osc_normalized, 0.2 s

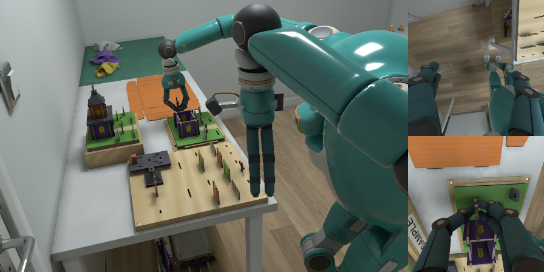R 548 -447 52, -6 -1 -100, -96 -26 6, 0, tips 0 -9 145, 12 8 146, -12 7 147. L 329 308 272, 0 0 -100, 0 -100 0, 126, tips 0 75 145, 12 -74 147, -12 -74 147. Base. Camera 392 857 631, 4 -88 -48, -100 -1 -7

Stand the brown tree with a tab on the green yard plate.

[0.001, -0.002, -0.005, 0.000, 0.000, 0.000, 1.00, 0.000, -0.043, 0.012, 0.000, 0.038, 0.012, 0.000, 0.038, 0.012, 0.000, 0.000, 0.000, 0.000, 0.000, 0.000, -1.00, 0.000, 0.000, 0.000, 0.000, 0.000, 0.000, 0.000, 0.000, 0.000, 0.000, 0.000, 0.000]
